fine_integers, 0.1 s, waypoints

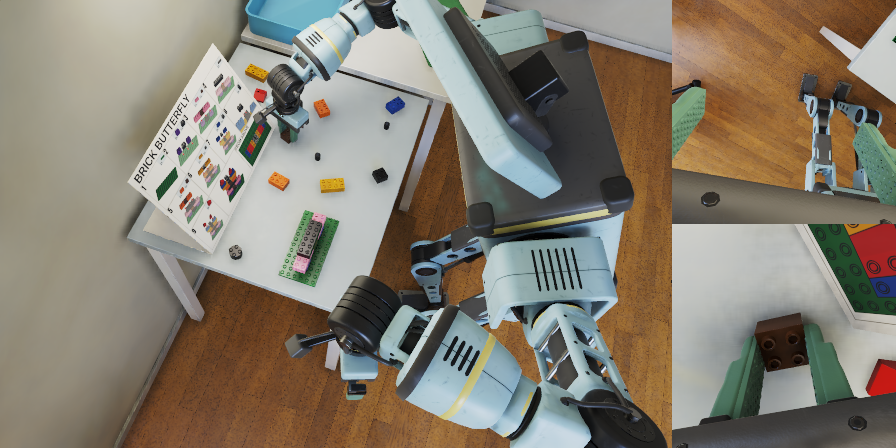R 504 -359 759, -1 0 -100, 76 -66 0, 30. L 385 355 1176, 0 0 -100, 0 -100 0, 110. Base. Camera 458 553 2023, -6 -45 -89, -100 2 5
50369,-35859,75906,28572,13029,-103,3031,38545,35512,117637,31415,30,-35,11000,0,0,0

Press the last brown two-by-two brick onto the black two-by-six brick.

50394,-34859,77906,28531,13142,-136,1730,38520,35515,117568,31418,19,10,11000,6,4,-3
